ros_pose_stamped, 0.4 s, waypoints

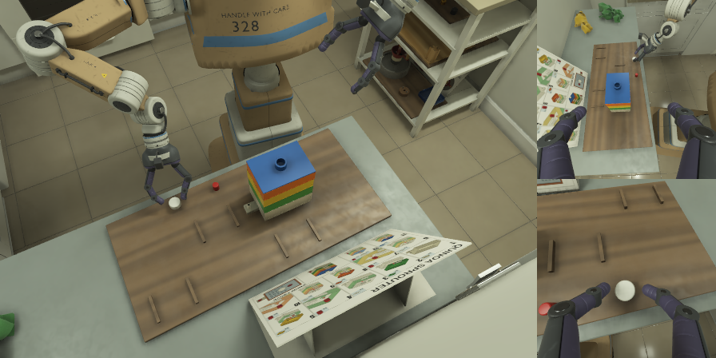R 435 -365 59, 61 -3 -79, -6 -100 0, 43, tips 0 -30 146, 0 29 147. L 427 60 403, 11 -65 -75, -99 -16 0, 112, tips 0 65 146, 0 -64 147. Base. Camera 960 -238 988, -47 13 -87, 27 96 -1
right_pose: {position: {x: 0.4347, y: -0.3652, z: 0.0587}, orientation: {x: 0.947, y: -0.029, z: 0.321, w: 0.008}}
right_gripper: {position: 0.0428}
right_thumb: {thumb_x: 0.0000, thumb_y: -0.0301, thumb_z: 0.1459}
right_index: {index_x: 0.0000, index_y: 0.0293, index_z: 0.1465}
left_pose: {position: {x: 0.4270, y: 0.0599, z: 0.4031}, orientation: {x: 0.713, y: -0.606, z: 0.269, w: 0.227}}
left_gripper: {position: 0.1122}
left_thumb: {thumb_x: 0.0000, thumb_y: 0.0650, thumb_z: 0.1463}
left_index: {index_x: 0.0000, index_y: -0.0638, index_z: 0.1467}
base: {forward: 0.0000, left: 0.0000, turn_left: 0.000}

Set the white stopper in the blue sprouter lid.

right_pose: {position: {x: 0.4361, y: -0.3626, z: 0.0345}, orientation: {x: 0.947, y: -0.029, z: 0.321, w: 0.007}}
right_gripper: {position: 0.0432}
right_thumb: {thumb_x: 0.0000, thumb_y: -0.0304, thumb_z: 0.1460}
right_index: {index_x: 0.0000, index_y: 0.0296, index_z: 0.1466}
left_pose: {position: {x: 0.4271, y: 0.0601, z: 0.4030}, orientation: {x: 0.713, y: -0.607, z: 0.270, w: 0.227}}
left_gripper: {position: 0.1123}
left_index: {index_x: 0.0000, index_y: -0.0639, index_z: 0.1466}
base: {forward: 0.0001, left: 0.0002, turn_left: 0.000}
